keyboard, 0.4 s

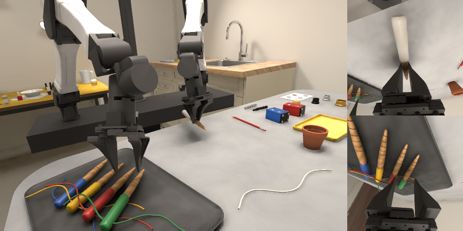R -121 254 377, -4 88 -47, 100 2 -5, 48. L 60 261 655, 14 96 -24, 93 -4 36, 15. Camera 312, -2 34 94, 100 6 0

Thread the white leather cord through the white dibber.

R> d4 r7 w39 i2 q17 L> a3 s1 i3 e16 x5
